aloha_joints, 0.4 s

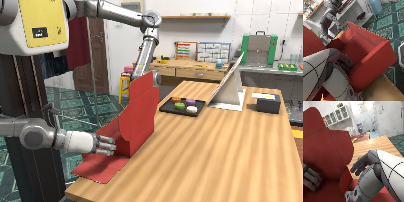R joints -3 44 -41 111 22 -11 71, 486 -161 931, 10 81 -57, 99 -6 9, 50, tips 13 18 134, 25 83 135, 6 84 135, -11 85 131. L joints 66 45 -114 103 60 -10 -9, 509 96 869, 9 0 -100, 7 100 1, 66, tips 12 -10 134, 25 -93 135, 6 -91 135, -12 -92 131. Torso joints 913. Base. Camera 943 -759 1366, -38 85 -35, 91 41 -1
[1.160, 0.787, -1.983, 1.805, 1.042, -0.167, -0.159, 0.64, 0.012, -0.010, 0.134, 0.025, -0.093, 0.135, 0.006, -0.091, 0.135, -0.012, -0.092, 0.131, -0.061, 0.774, -0.715, 1.940, 0.388, -0.200, 1.239, 0.48, 0.013, 0.018, 0.134, 0.025, 0.083, 0.135, 0.006, 0.084, 0.135, -0.011, 0.085, 0.131, 0.913, 0.000, 0.000, 0.000]

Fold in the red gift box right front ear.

[1.139, 0.778, -1.963, 1.789, 1.016, -0.206, -0.146, 0.63, 0.012, -0.010, 0.134, 0.024, -0.091, 0.136, 0.006, -0.092, 0.135, -0.012, -0.092, 0.131, -0.319, 0.664, -0.590, 2.174, 0.039, -0.462, 1.146, 0.48, 0.014, 0.018, 0.134, 0.025, 0.083, 0.135, 0.006, 0.084, 0.135, -0.011, 0.085, 0.131, 0.913, 0.000, 0.000, 0.000]
